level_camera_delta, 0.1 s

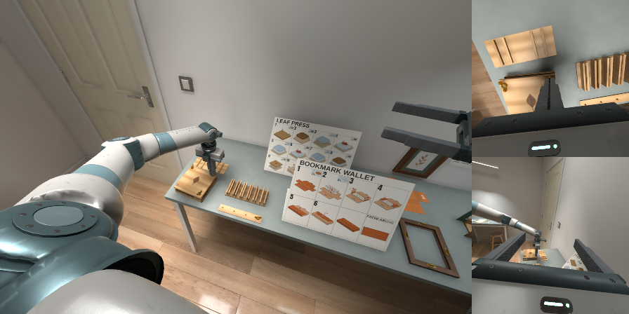R 375 258 393, -78 10 62, 62 0 78, 128. L -121 760 663, 1 100 0, 93 -1 -38, 2. Base. Camera 833, 0 70 72, 100 0 0

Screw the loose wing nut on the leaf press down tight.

R500500500500500500500 L500500500500501500538 B500500500
